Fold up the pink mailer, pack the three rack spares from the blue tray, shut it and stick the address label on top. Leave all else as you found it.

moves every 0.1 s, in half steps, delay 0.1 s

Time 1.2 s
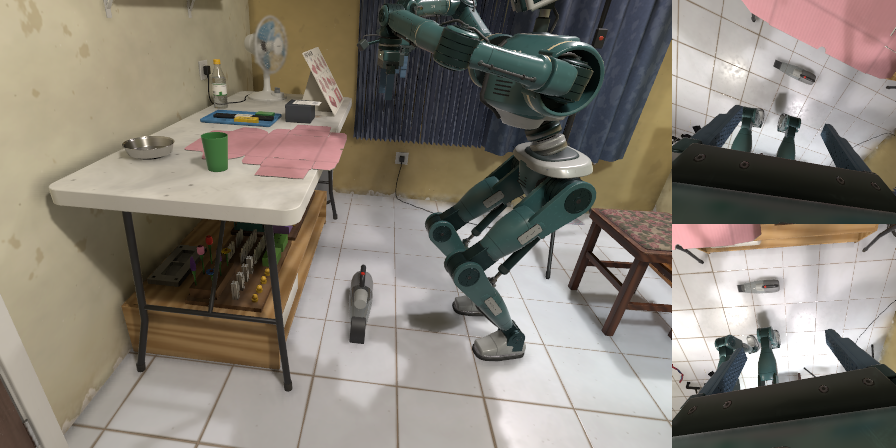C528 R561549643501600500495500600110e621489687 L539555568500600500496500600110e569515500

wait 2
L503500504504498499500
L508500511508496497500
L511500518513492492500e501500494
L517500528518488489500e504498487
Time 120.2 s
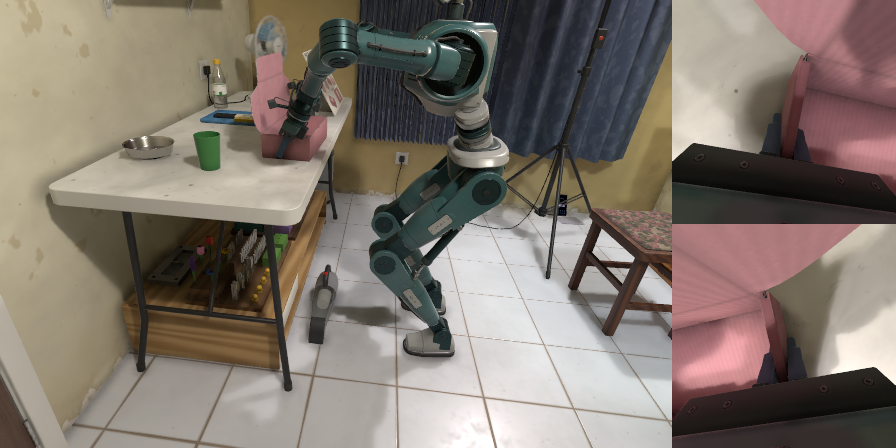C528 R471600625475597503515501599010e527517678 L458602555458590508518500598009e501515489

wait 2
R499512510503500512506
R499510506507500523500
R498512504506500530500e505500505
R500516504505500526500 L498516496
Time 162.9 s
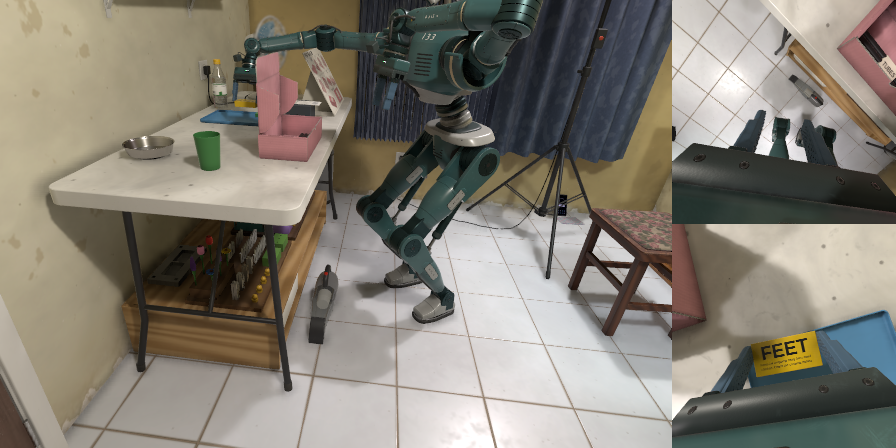C528 R415582657490589456403501524087e494519703 L533558538480598493463500593051e595496487

R571492486503544491500e548462567
R583492484503552491500
R592492481505558491500e550482559
R596492480504560489500e543506550
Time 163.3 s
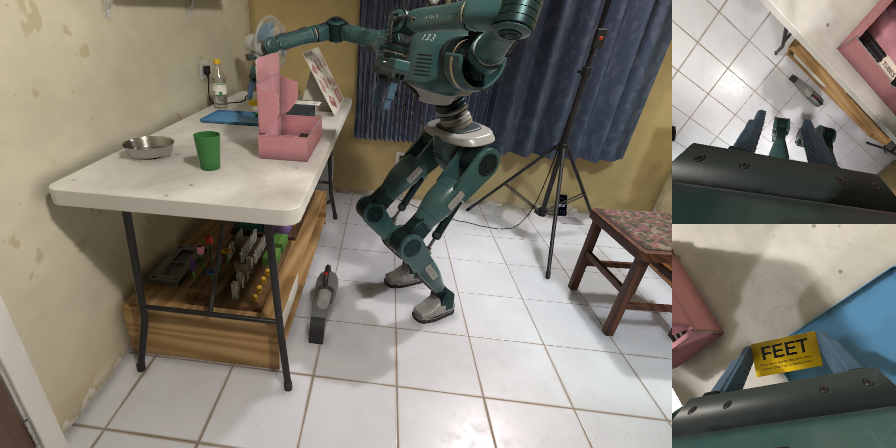C528 R428581655480591463415503552087e502514713 L533558538481598493463500593051e595497488

R598494482504562489500e535514539
R597492484506562489500e525516528
R597492486506562489500e515506516
R599494486506562489500e505494503
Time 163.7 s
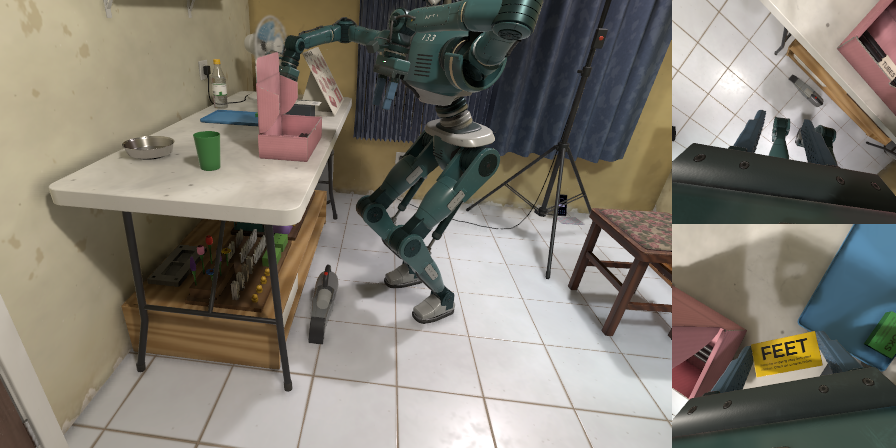C528 R451578651472594480451504587087e510516723 L533558538480598493463500593051e595497488

R599492484507562491500
R596492482507560491500
R589494473505556493500
R565496455503542495500
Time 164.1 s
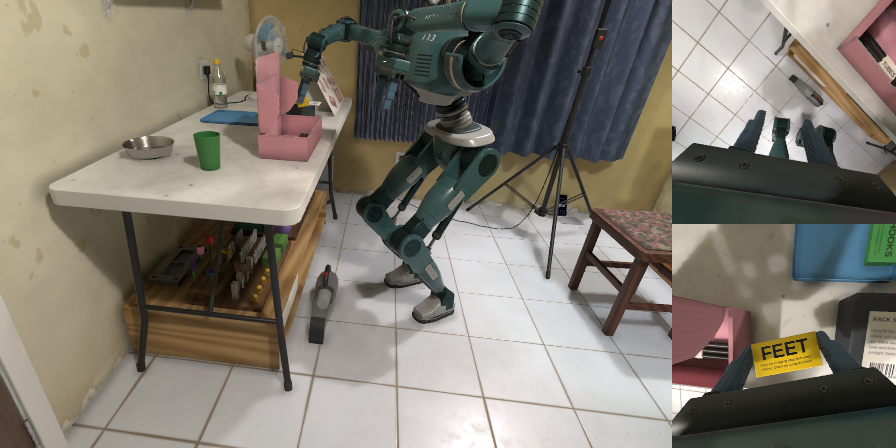C528 R472576647471596496494502600087e508512720 L533558538481598493463500593051e595497488

R541498432504528501500e442460420
R518500412503514508500e436460397
R502500400502506512500e442462384
R495500395500502512500
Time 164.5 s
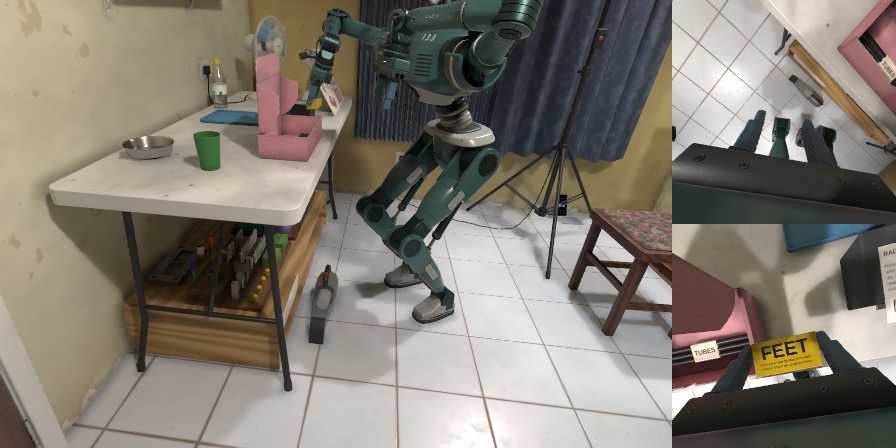C528 R479576635468595504511499599087e498506706 L533558538480598492463500593051e595497488

R493500396500500512500
R491500396500498514500
R487498397500498514500
R477498400500500510500e489498396
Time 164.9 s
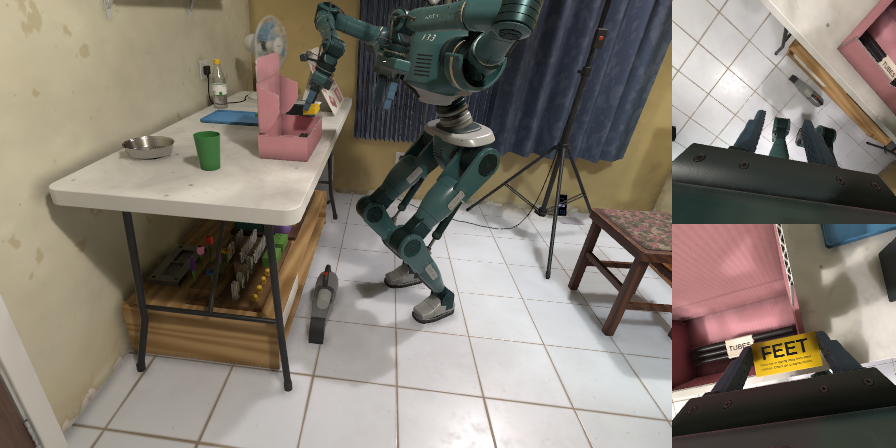C528 R477576613459591506512499599087e489502680 L533558538481598492463500593051e595497488

R465500409499500508500e495502412
R445500416e499510423
R434500422e501516433
R429498427e502522437
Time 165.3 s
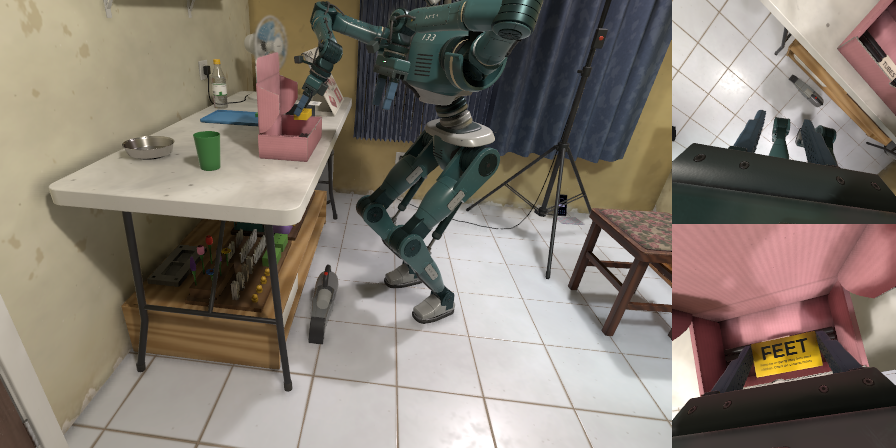C528 R467576590454588506512499599087e488504657 L533558538481598492463500593051e595497488

R432498432e504522440
R442500447e506518450
R460500466
R479498485
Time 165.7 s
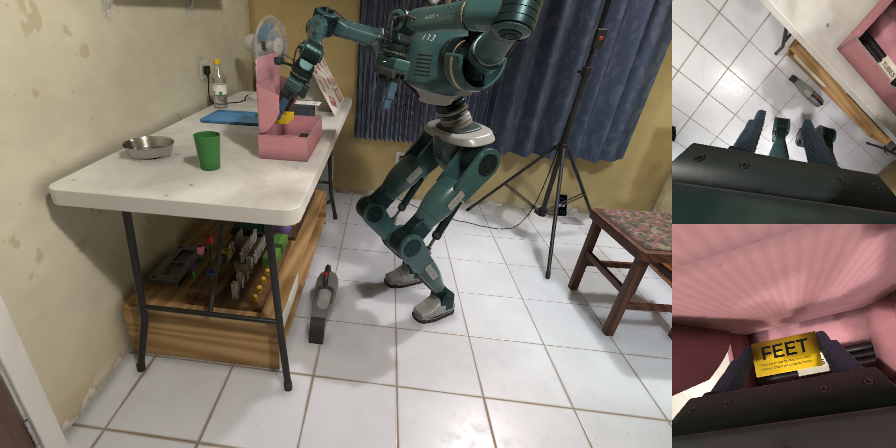C528 R455576577454589506512500599087e489508646 L533558538481598493463500593051e595497488

hold
R498500500
hold
R498506500
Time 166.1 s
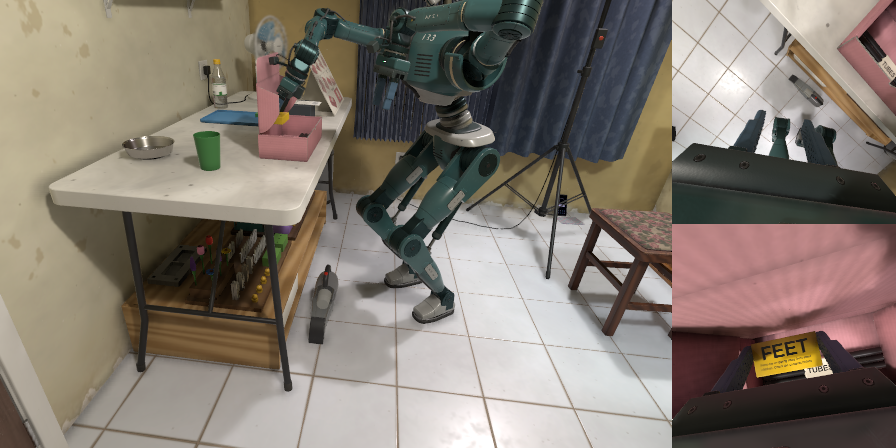C528 R453576576454588505512500599087e489508645 L533558538481598493463500593051e595497488

R498524500
R500548500
R500574502
R500586500
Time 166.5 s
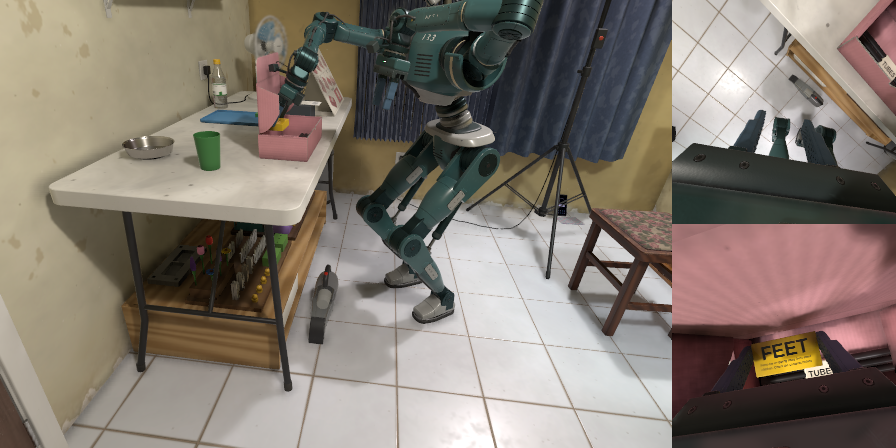C528 R453585576454588506512500599087e488514644 L533558538480598493463500593051e595497488

R500574500e500534486
R500554500
R500534500
R500524500500500500512
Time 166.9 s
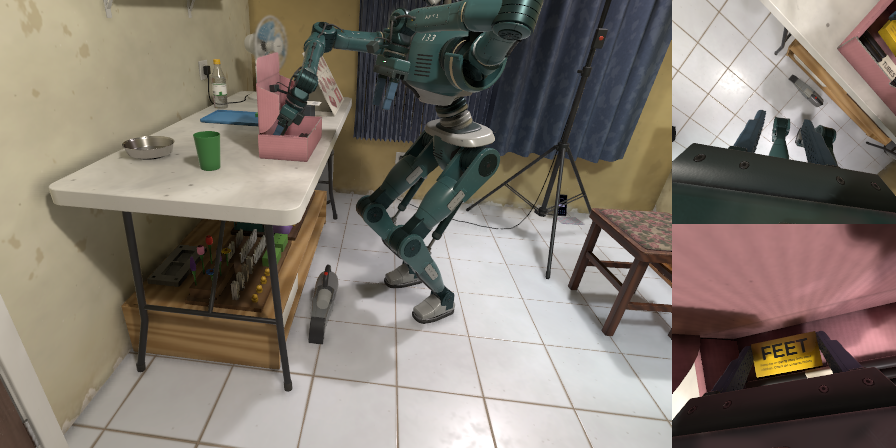C528 R453598576454588505512500599087e488520642 L533558538481598493463500593051e595497488

hold
hold
hold
hold
hold
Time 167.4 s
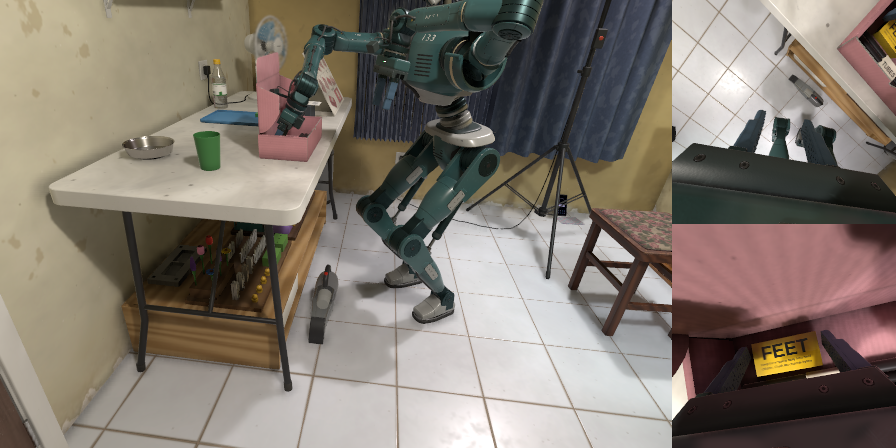C528 R453599576454588506512500599099e488521642 L533558538480598493463500593051e595497488

R500484500
R500466500
R500442500
R502424502
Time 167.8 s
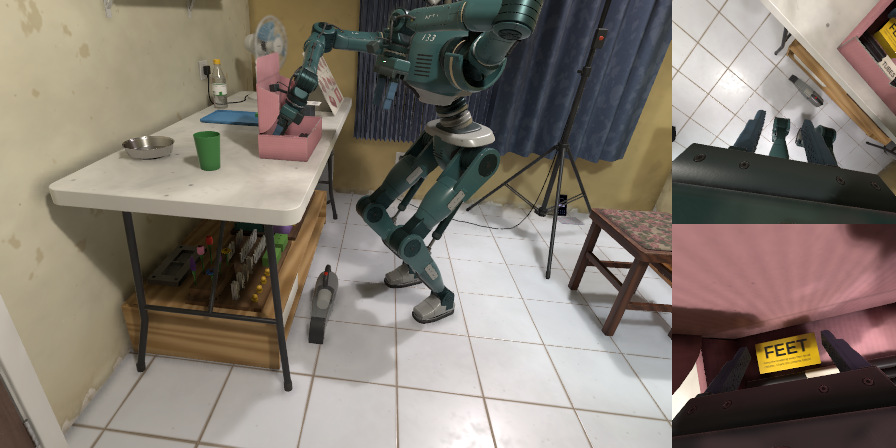C528 R453595576453588505512500599099e488519642 L533558538481598493463500593051e595497488

R510414509e503444520
R522420521
R539446542
R558476559
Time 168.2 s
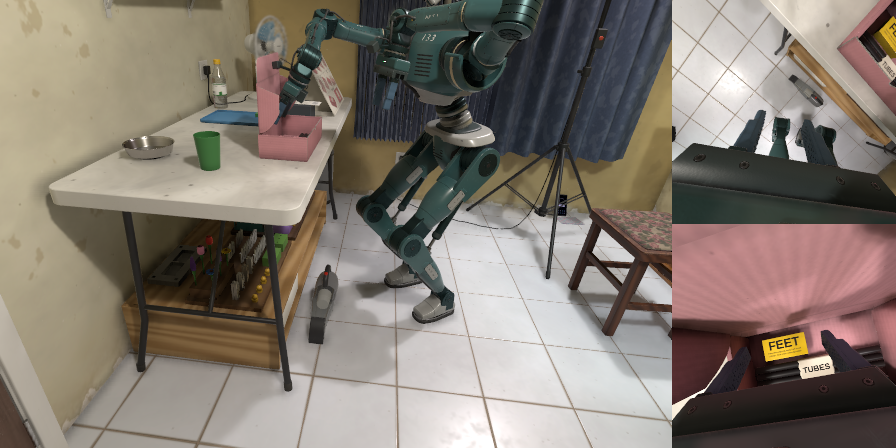C528 R456578579453588505512500599099e488509647 L533558538480598493463500593051e595497488

R571492571
R572498577e499478565
R562502583499500496500e502480571
R550504591501500494500
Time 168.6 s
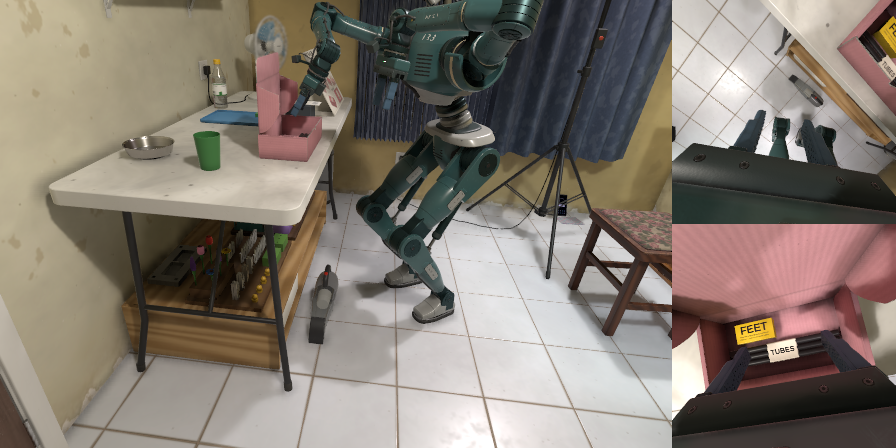C528 R472576597454589505511501599099e488502665 L533558538480598493463500593051e595497488

R533504600500500490500
R519502604500502486500
R512502608499502484500
R508502610499500484500e537512624
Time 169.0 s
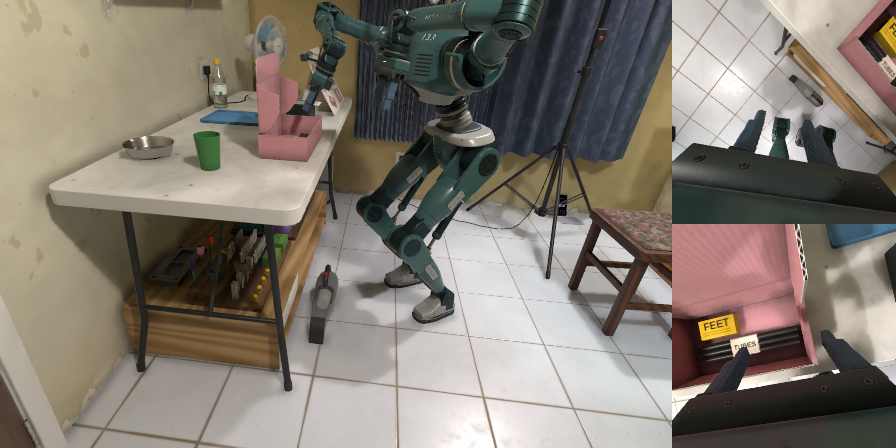C528 R478576619462592504512500599099e491503688 L533558538481598493463500593051e595497488

R507502614499500484500e551516625
R504500611500504486500
R493498603500512490500
R475494591503522491500
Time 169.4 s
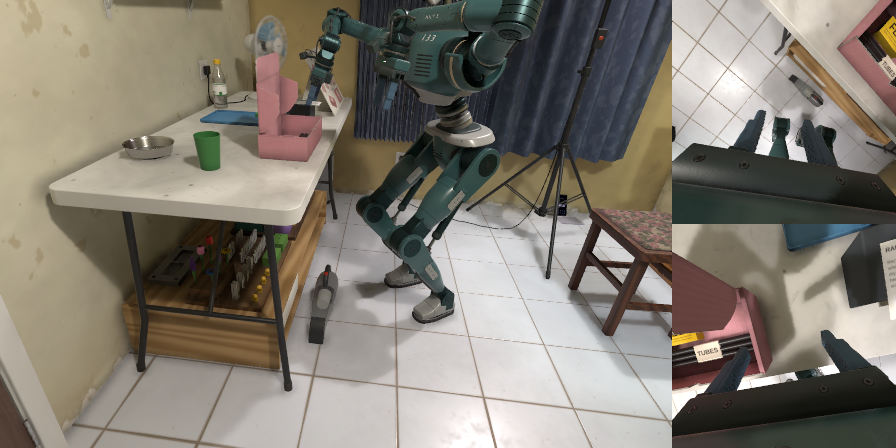C528 R479576639470595504513500599099e500506708 L533558538480598493463500593051e595497488

R450488579506540497500
R430484566507554503500e507496507
R419478562509562505500
R417476560509564507500
